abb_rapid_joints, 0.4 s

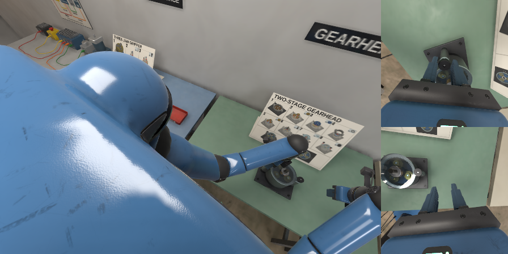R joints 0 18 108 0 -104 146, 586 -216 214, 36 0 -93, 53 -83 20, 34. L joints -23 27 77 0 -103 -75, 552 13 112, 0 0 -100, 99 -14 0, 34. Torso joints 819. Base. Head 52 57. Camera 74 55 852, 34 43 -84, 79 -61 0
T_ROB_R: MoveAbsJ [0.0,17.7,107.7,0.0,-104.4,145.6], vmax, fine, tool0;
T_ROB_R: g_MoveTo 33.8;
T_ROB_L: MoveAbsJ [-23.2,26.7,77.0,0.0,-103.5,-74.8], vmax, fine, tool0;
T_ROB_L: g_MoveTo 33.7;
Set_torso [819.5];
Set_base [0.0,0.0,0.0];
Set_head [52.1,56.8];

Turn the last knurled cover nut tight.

T_ROB_L: MoveAbsJ [-23.3,26.6,77.2,-0.1,-103.6,-23.7], vmax, fine, tool0;
Set_base [0.1,-0.1,0.0];
